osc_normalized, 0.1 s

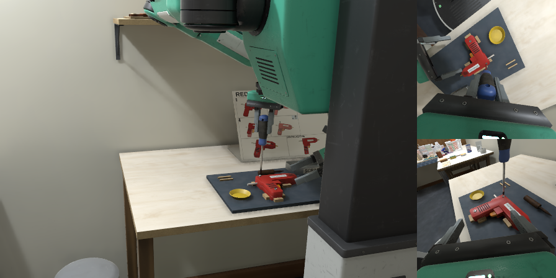R 410 -142 84, 30 83 -47, 94 -34 0, 110. L 505 -59 211, -1 3 -100, 67 74 1, 31. Base. Camera -686 461 562, 92 -26 -29, -27 -96 1

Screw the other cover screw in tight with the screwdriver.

[0.000, 0.000, 0.000, 0.000, 0.000, 0.000, -1.00, 0.000, 0.001, 0.000, -0.009, -0.005, 0.323, 1.00, 0.000, 0.000, 0.000]
